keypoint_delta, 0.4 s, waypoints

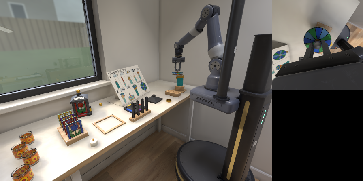R 394 240 1246, 0 100 0, 99 0 -15, 29. Base. Camera 451, -2 33 94, 100 5 0

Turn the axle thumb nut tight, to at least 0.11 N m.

R500499499512501486487501516 B500500500
